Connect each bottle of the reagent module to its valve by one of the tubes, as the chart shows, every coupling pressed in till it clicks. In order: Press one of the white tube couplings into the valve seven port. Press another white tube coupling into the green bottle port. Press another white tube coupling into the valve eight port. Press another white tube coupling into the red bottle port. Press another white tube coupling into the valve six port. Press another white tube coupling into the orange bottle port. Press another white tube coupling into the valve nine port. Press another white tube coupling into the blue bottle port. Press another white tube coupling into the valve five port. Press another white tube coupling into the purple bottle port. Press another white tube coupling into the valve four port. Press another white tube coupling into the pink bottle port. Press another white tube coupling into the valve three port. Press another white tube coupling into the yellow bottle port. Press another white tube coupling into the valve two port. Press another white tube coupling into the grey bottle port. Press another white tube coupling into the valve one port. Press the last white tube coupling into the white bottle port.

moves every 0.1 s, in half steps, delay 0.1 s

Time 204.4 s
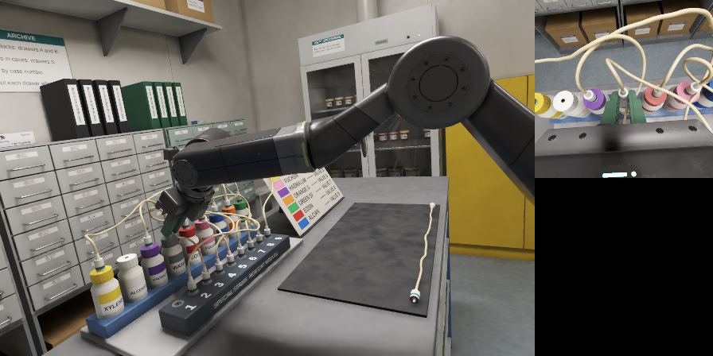C511 R438558415441572536552500585014e552500349

R502510498
R502498498
R502496498
hold
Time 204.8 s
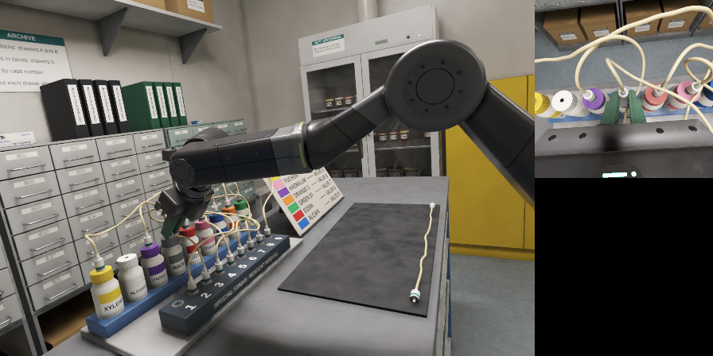C511 R438559415443574535552500585014e551501349

hold
R502496498500500500510
R502496498500500500509
hold
hold
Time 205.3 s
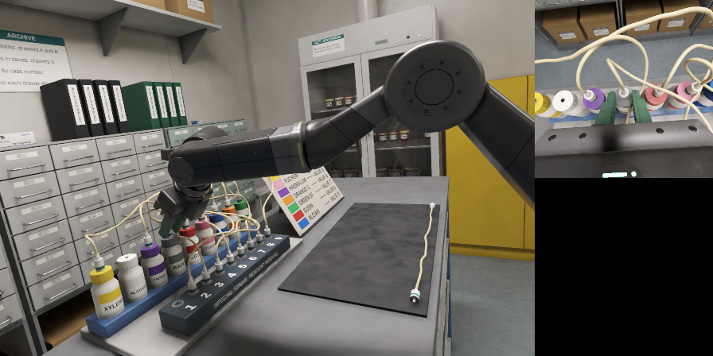C511 R438559415443575535553500585024e551501349

R506494498
R514488495
R529478489496502500500
R547470482490506499500
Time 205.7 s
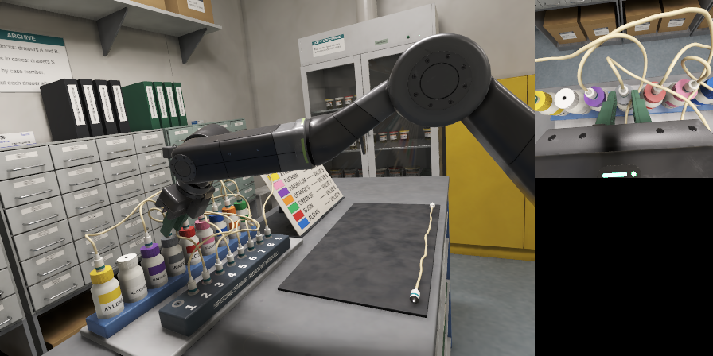C511 R439558414443574535553500585023e552500349

R563466477484512497500
R573470476478518495500
R579480476472520493500
R581488478470520492500
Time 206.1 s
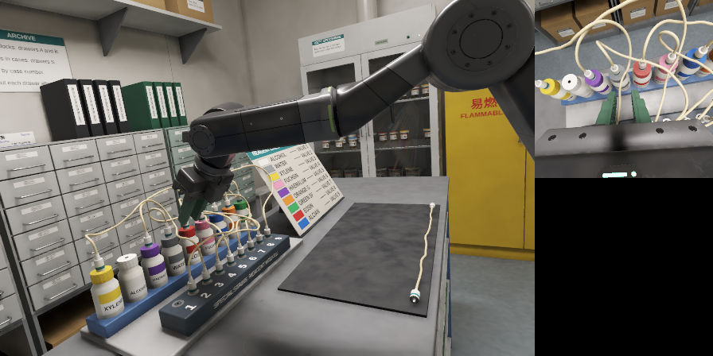C511 R454551409449580530561510578023e562491346

R581492480470522492500
R581496480468522492500
R581500480468522492500
R581502480468522492500
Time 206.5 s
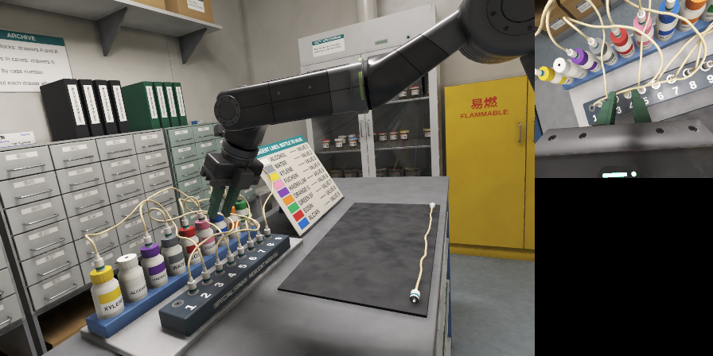C511 R471550405457588519573522564023e572484345

R581506480468522492500
R581508482468522492500
R581508482470522492500
R581510482470522492500
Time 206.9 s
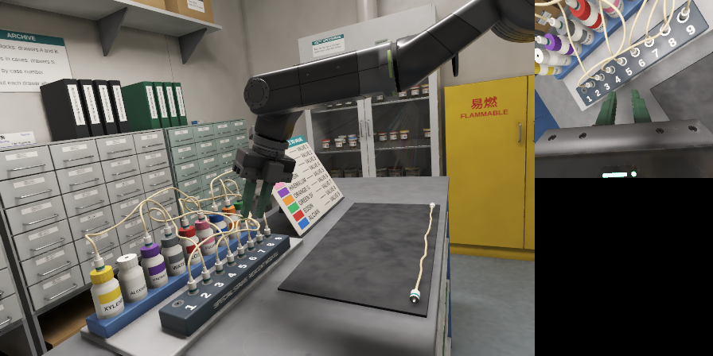C511 R488551401464593504584531545023e582479345

R579512482468520492500
R579512482468520490500
R579512482470522490500
R577514482470522492500
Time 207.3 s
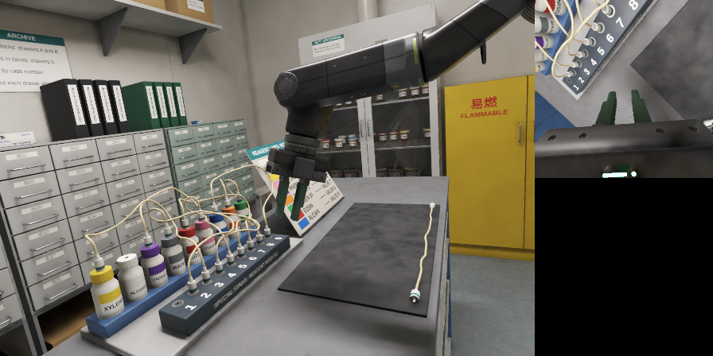C511 R505554398469594488591533523023e590475345

R577516482468522494500
R577518482468520492500
R575518482470520492500
R573518482470522492500
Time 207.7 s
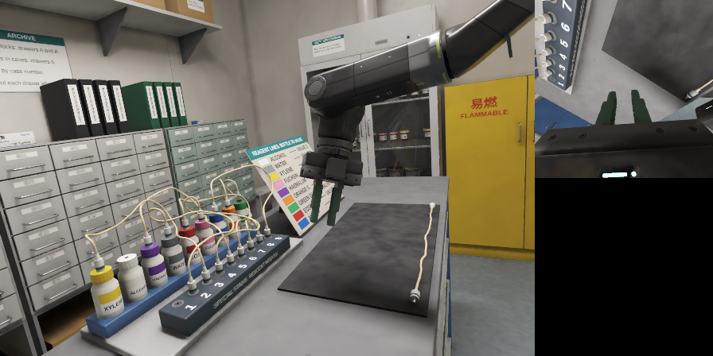C511 R522558394470591472595531500023e597473345

R575520482470522492500
R575522482470520492500
R573524482470520492500
R571524482470522492500
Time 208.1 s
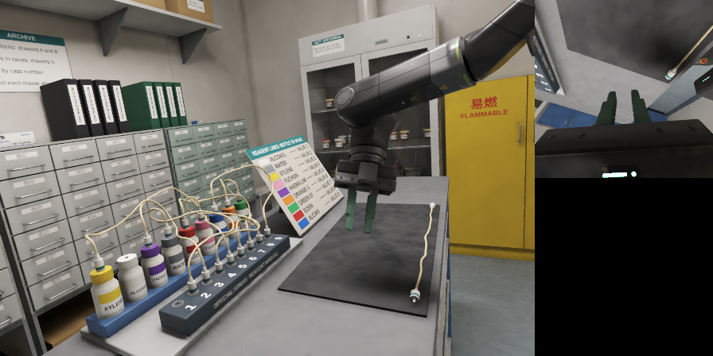C511 R538563391469585457595524478023e603472346

R569528482468522492500
R567530481470520492500
R561534481470520492500
R551538479472520493500
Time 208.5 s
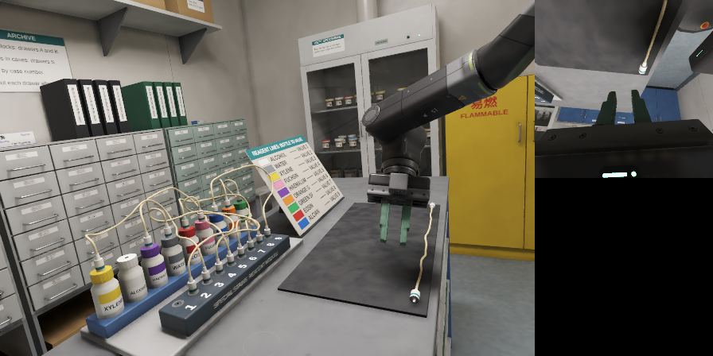C511 R552569387465575444590512459023e606472349

R537538480476516495500
R523528485484510495500
R513516491490506497500
R504506494
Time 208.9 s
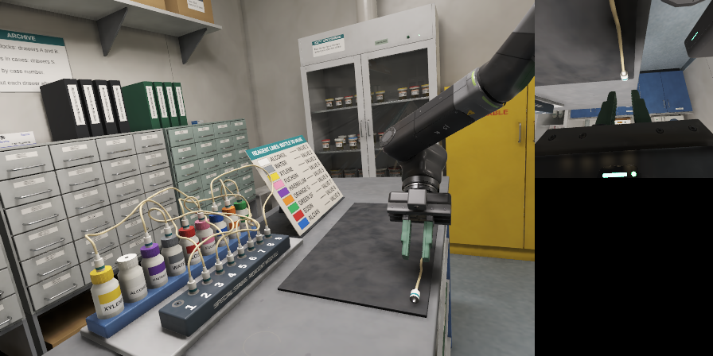C511 R559576384462567437586501448023e607473355

hold
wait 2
R500500500
hold
R498500500
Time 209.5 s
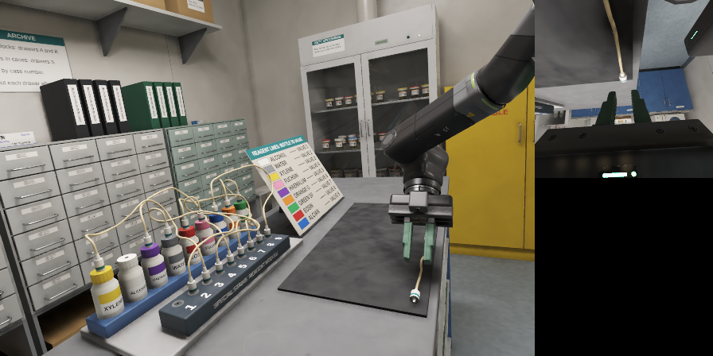C511 R560577383461567436585500448023e606474356

hold
R500500498
hold
R500500496
R491506483
R483514471500498498500
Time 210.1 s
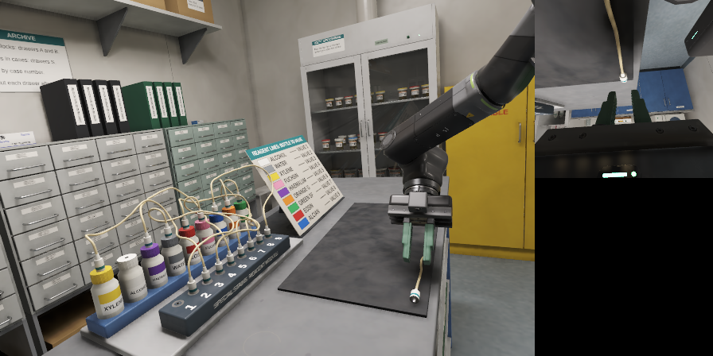C511 R560577383461567436585500448023e606474356

R480526463500496498500
R480536467
R487536477500498500500
R495530490
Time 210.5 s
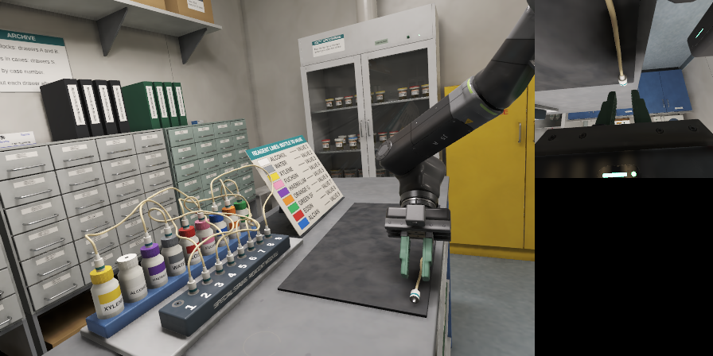C511 R556581377463567436586499450023e603474356

R500524496
R502518498
hold
hold
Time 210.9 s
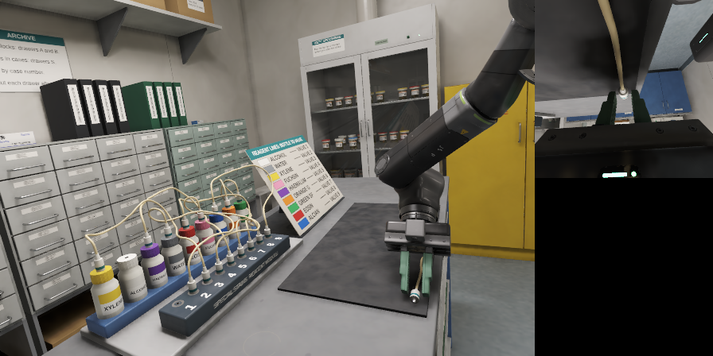C511 R555588375463567435587499450023e600476359

R500498498502500502477
hold
R500500500500500500500
hold
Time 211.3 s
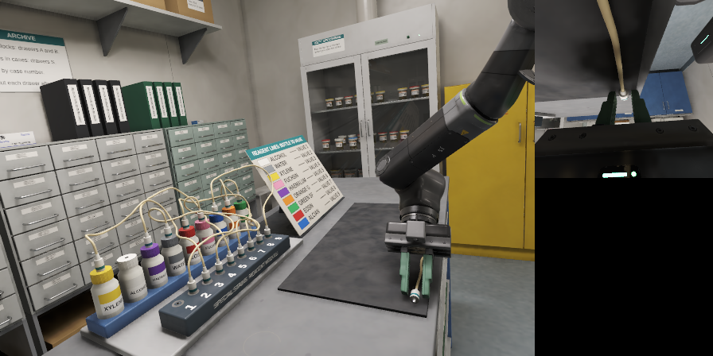C511 R555588375463567436587500450023e600476359

hold
hold
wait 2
R496488498504498500500
R490474497508494502500
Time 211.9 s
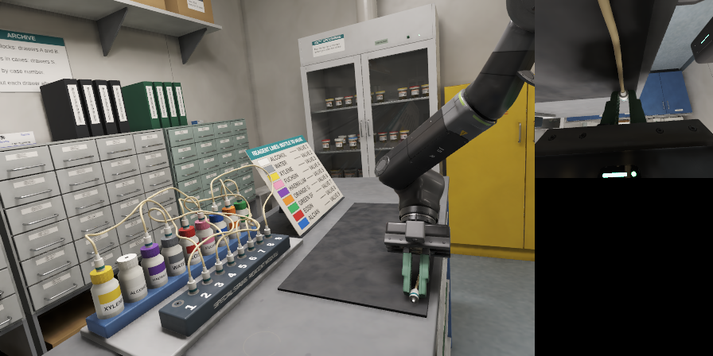C511 R555588376463567436587500450014e600476359

R478462497516488505500
R466456496522484505500
R452456495528482505500
R444462497530480508500
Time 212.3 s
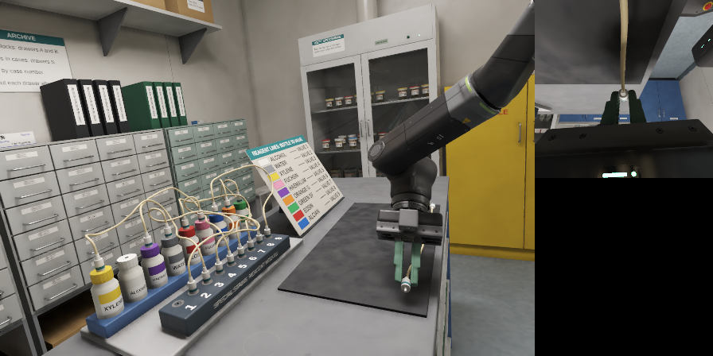C511 R550581375466573441590507458014e602473351

R438468497532478510500
R436472497532478508500
R434474499532478508500
R434476499530478510500
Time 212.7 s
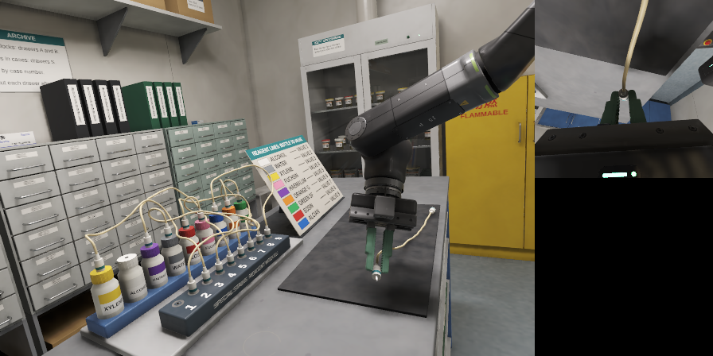C511 R537574375471584454595520476014e603471343

R434480499530478510500
R432482498532478508500
R430484498532478508500
R430484498532478508500
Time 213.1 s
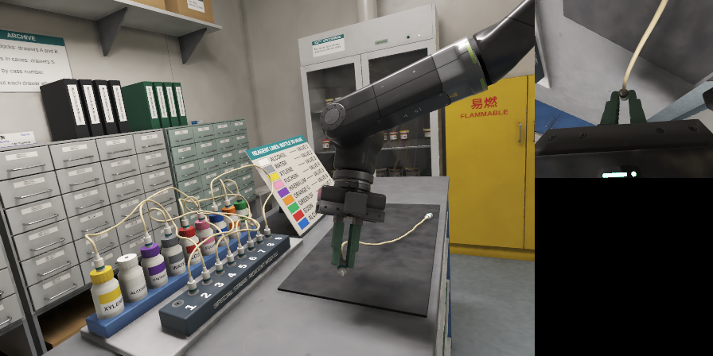C511 R522570375472591469596529498014e600471339

R430484498532478510500
R430486500532478510500
R430488500532478510500
R428488500532478510500
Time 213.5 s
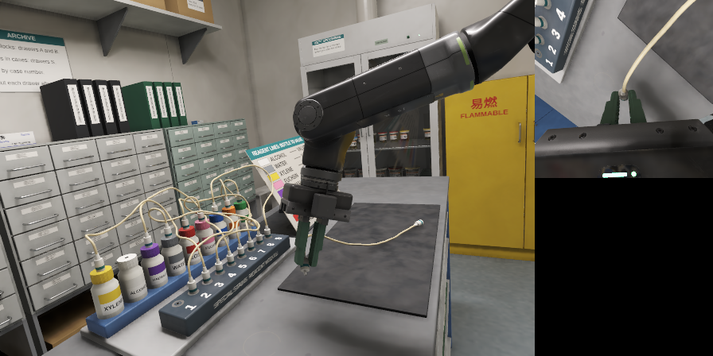C511 R506567375470594486592532522014e595472336

R428490500532478508500
R428492500532478508500
R426492500532478510500
R428494500532478510500
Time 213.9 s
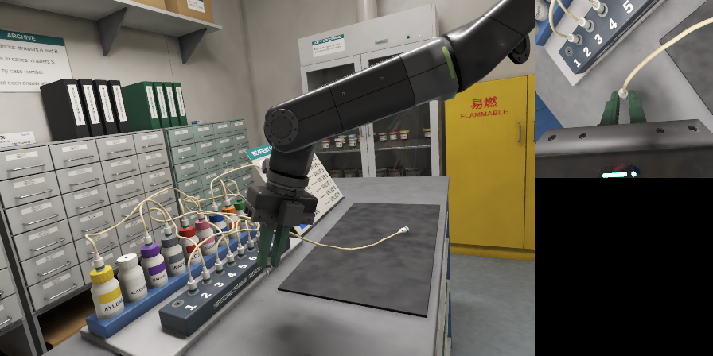C511 R490565375466594503585529544014e587475334

R428496502532478510500
R428498502532478510500
R426500502530478508500
R428502504530478508500
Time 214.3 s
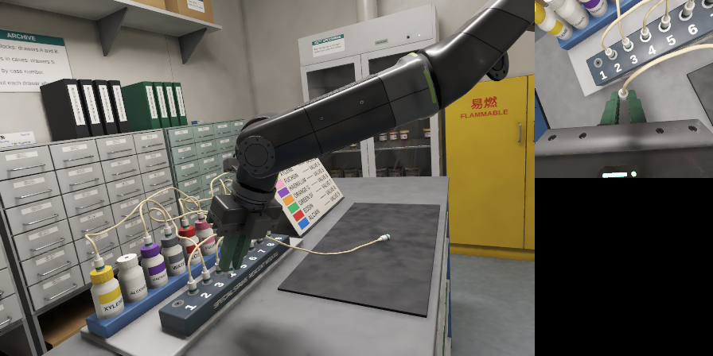C511 R474564375458589518574522564014e578478332

R430508506532478510500
R436512507532480510500
R444518507528482507500
R453520510524484507500
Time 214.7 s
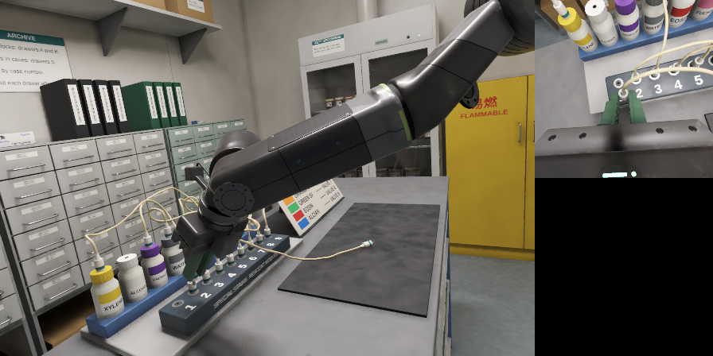C511 R458566376450581530561509578014e568484331

R470518508516488507500
R486512505510492505500
R496504504506496502500
hold
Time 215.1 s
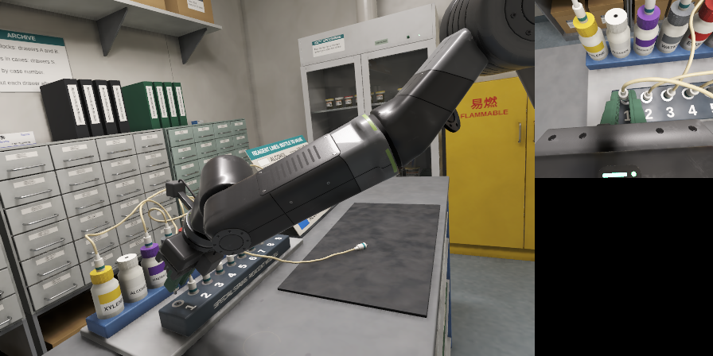C511 R450570377443575535553501585014e563487332

hold
hold
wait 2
R504498502
hold
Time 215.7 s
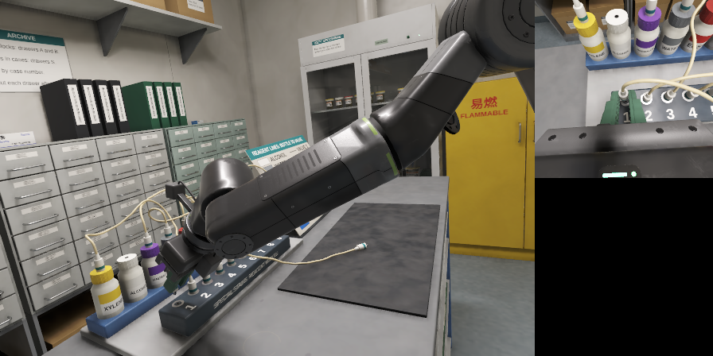C511 R450570377443574535553500585014e562488332

R504498500
hold
hold
R502510500
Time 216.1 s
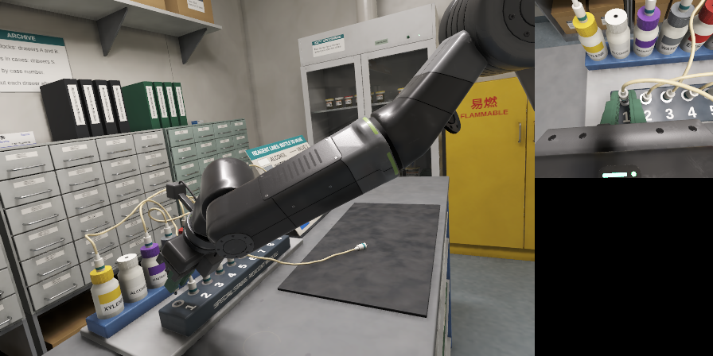C511 R450570377443574535553500585014e563488332

R504522500
R504524500
R502520500
R502520500
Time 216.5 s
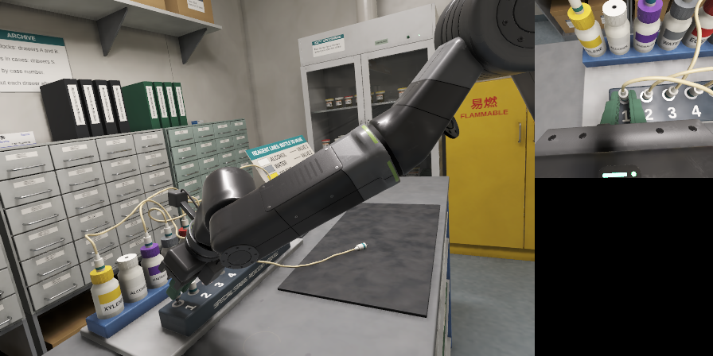C511 R450574377443574536553500585014e561489332

R504522498
R504526498
R504530498
R504530498
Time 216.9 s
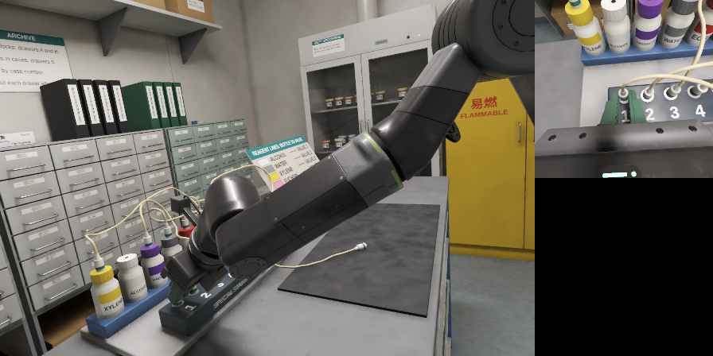C511 R450576377442573536553500585014e560489333

R502520500
R504508498
R504496498
R504494498
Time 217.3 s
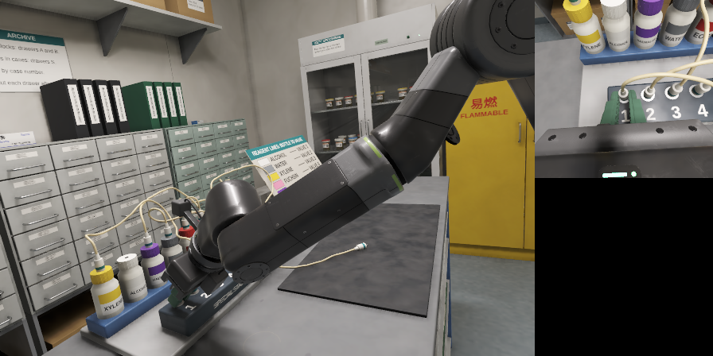C511 R450578377442573536553500585014e560490333

hold
hold
R504494498500500500510
hold
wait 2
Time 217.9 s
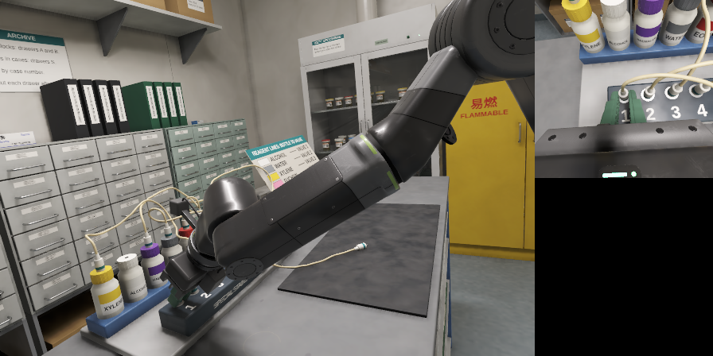C511 R450577377443574536553500585014e560489332

hold
hold
R504496500
R512488497
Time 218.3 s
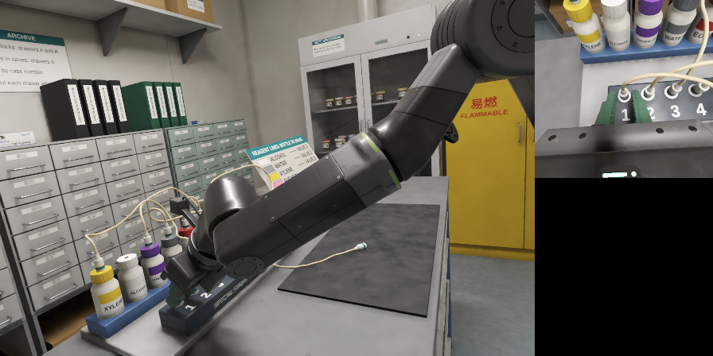C511 R450577377443574536553500585024e560489332

R524476495500498496500
R540464494499494488500
R552462499499490480500
R562464505499488474500
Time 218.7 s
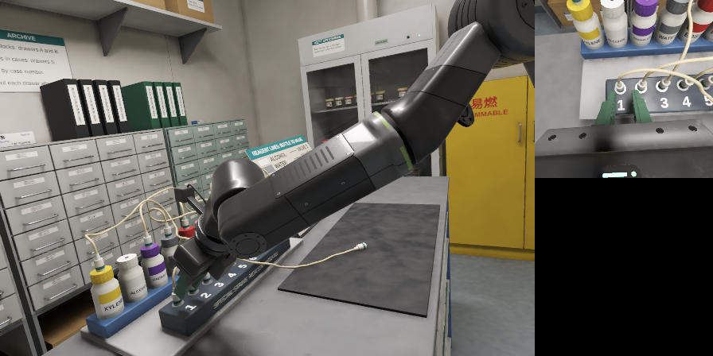C511 R457571376446577534550497586024e565486331

R565470513498486468500
R567474518496484466500
R569482524498484466500
R571486530498484466500
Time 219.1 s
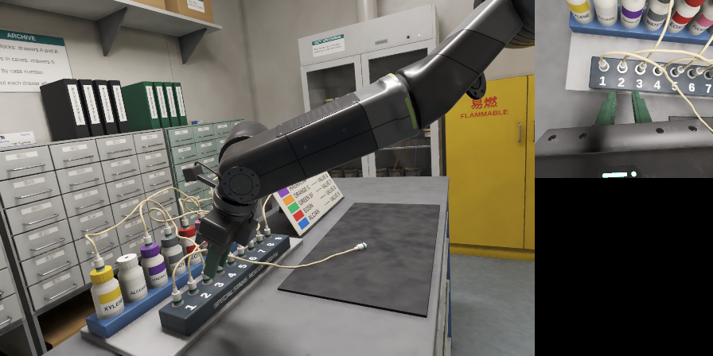C511 R470566379462588527538488592024e573481332

R568488532498484464500
R568492536498484464500
R568496538498484466500
R568498540498484466500
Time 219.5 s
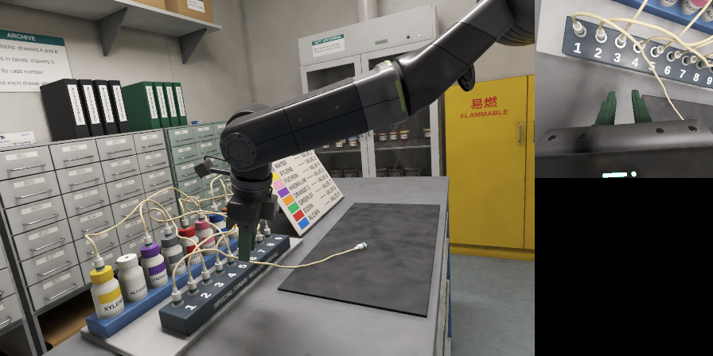C511 R485564386483596523523482596024e575480336

R568500542498484464500
R566504542500484464500
R564504543500484466500
R564504543498484466500
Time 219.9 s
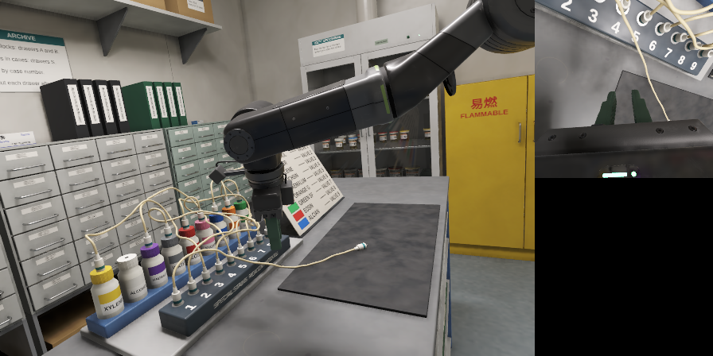C511 R499564395505598521505479598024e574481340

R564506545498486466500
R564506545500486466500
R562510543500484466500
R560510543498484466500
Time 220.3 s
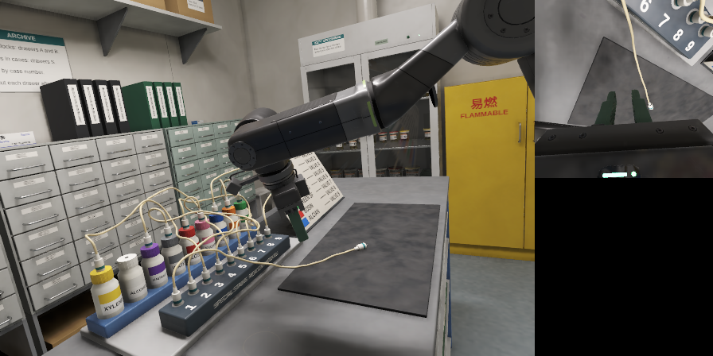C511 R512566405527594521489481598024e571484345

R560512545498484466500
R558514545500484466500
R558516543500484466500
R556520543498484466500
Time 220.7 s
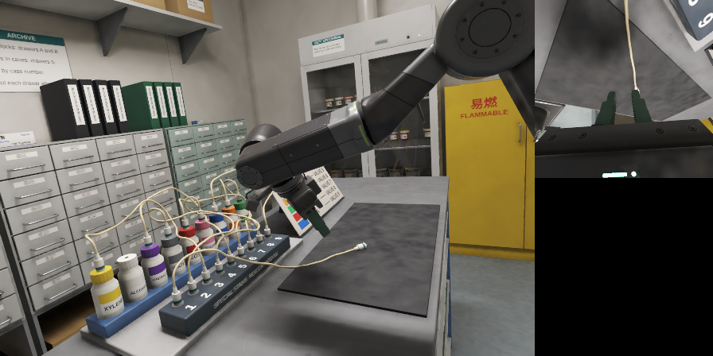C511 R524569415547585525473487595024e568488350

R554524541498484466500
R548526537500484468500
R539524528499488474500
R527520517499492482500
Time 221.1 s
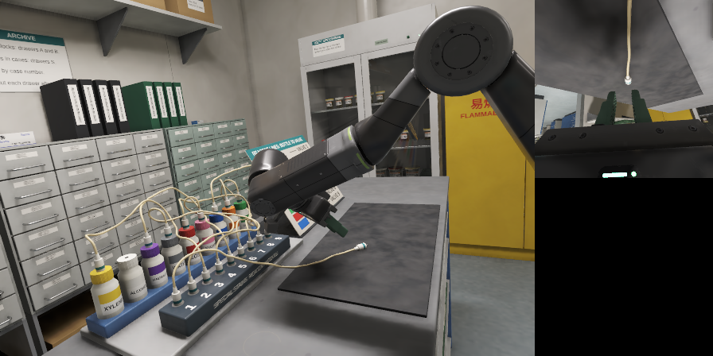C511 R535574424563572530460497592024e564492356

R516512509501494488500
R508504502
hold
hold
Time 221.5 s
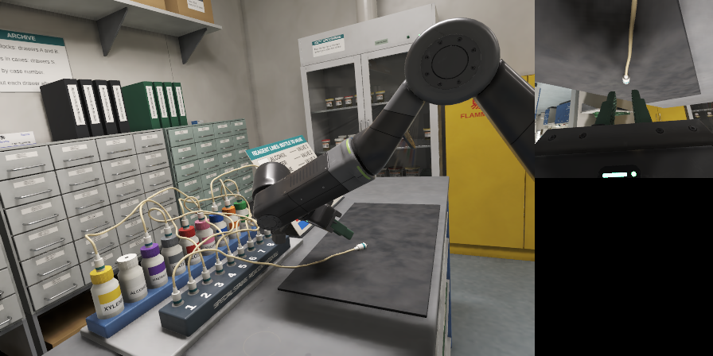C511 R538577426567567532457500590024e562494358

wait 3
R500500498
hold
hold
R500498498
hold
R504500500
R520506509500502500500
R535512520500504500500
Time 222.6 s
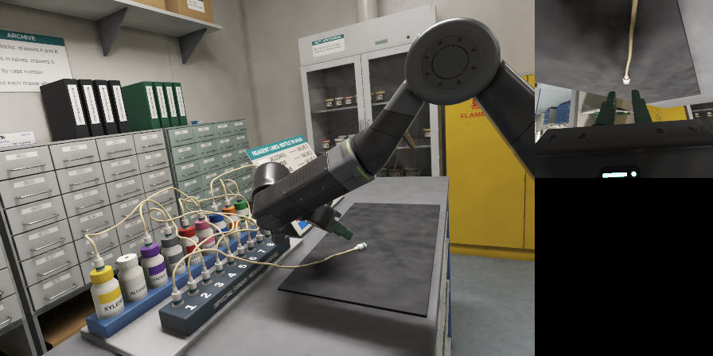C511 R538577426567567532457500590024e562494358

R547524526500506500500
R547534526500506502500
R531536518
R512532507500502500500
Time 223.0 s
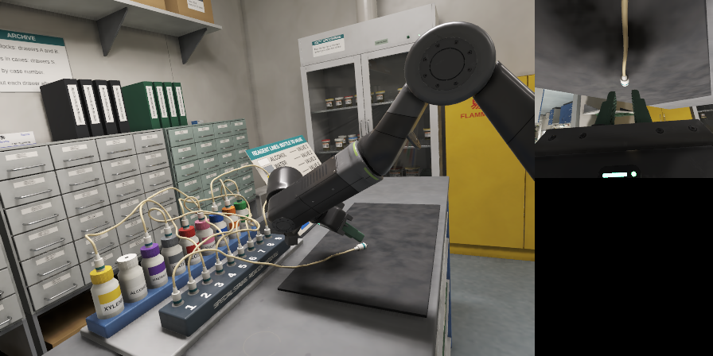C511 R546582431568567529460500592024e564495362

R504524500
R502518500
hold
hold
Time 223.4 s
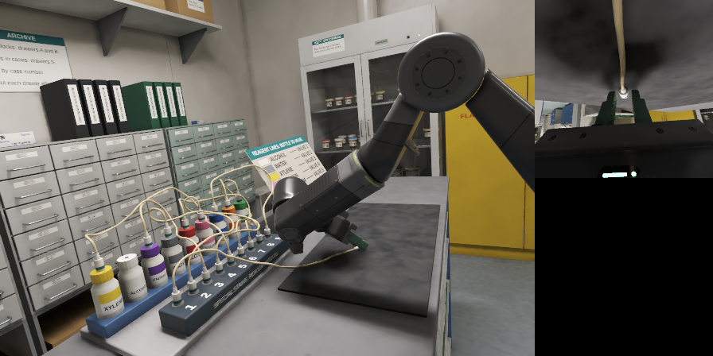C511 R548588432568567529461500592024e563497364

R500498498500500500476
hold
hold
hold
hold
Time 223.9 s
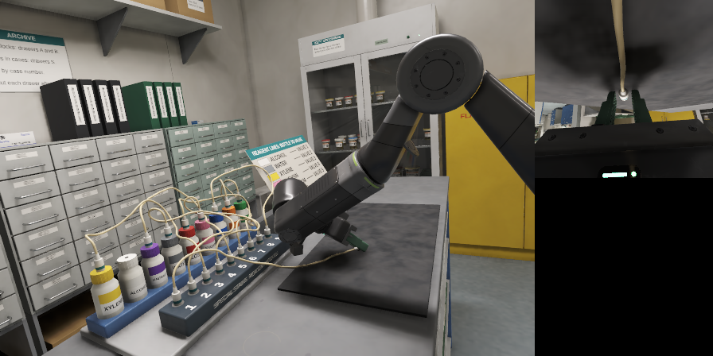C511 R548588432569567529461500592024e563497364

hold
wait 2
R498486498502502504500
R490468493502504508500
R477448487501506516500
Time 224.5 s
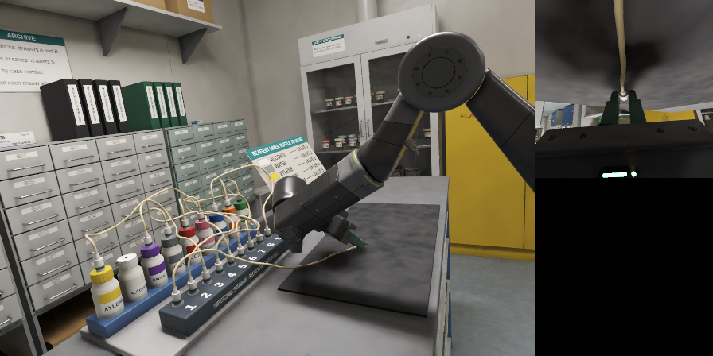C511 R547586432567568528462499592014e563497364

R463438482503510522500
R447436477503514528500
R433440472502516532500
R424446468502516534500
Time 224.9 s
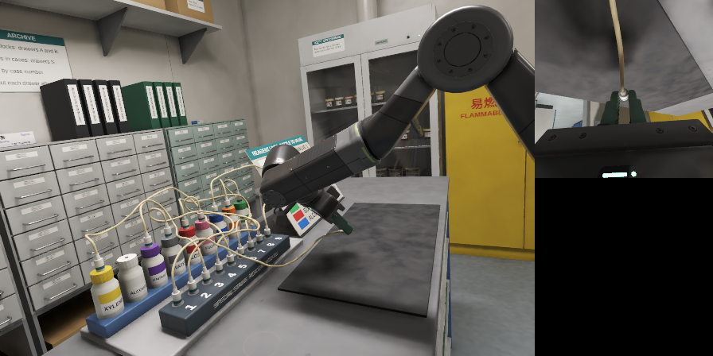C511 R537574428556579524471492595014e567491359

R420452468502514534500
R416458466502514534500
R412462465502516534500
R410466465502516534500
